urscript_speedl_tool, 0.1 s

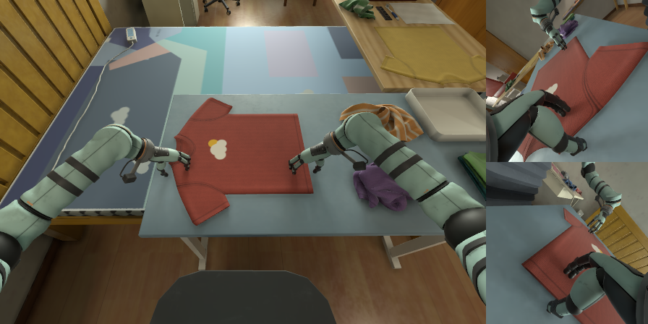R 191 576 348, 0 100 0, -100 0 0, 52, tips 13 7 105, 18 71 106, 3 72 105. L -208 577 349, 0 100 0, -92 0 -40, 52, tips 13 -8 105, 18 -72 106, 4 -72 105. Base. Head 0 50. Camera 1370, 0 83 55, 100 0 0

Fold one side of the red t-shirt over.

speedl(in_tool([0.002, 0.010, -0.001, 0.00, 0.00, 0.00]), a=5) # right
rq_move(98) # right
set_thumb([-0.001, 0.024, 0.000]) # right
set_index([0.000, -0.027, 0.000]) # right
set_middle([0.000, -0.032, 0.000]) # right
speedl(in_tool([-0.004, -0.014, -0.006, 0.00, 0.00, 0.00]), a=5) # left
rq_move(99) # left
set_thumb([-0.001, -0.024, 0.000]) # left
set_index([0.000, 0.020, 0.000]) # left
set_middle([0.000, 0.032, -0.001]) # left
set_base([0.000, 0.000, 0.00])
set_head([0.00, 0.00])
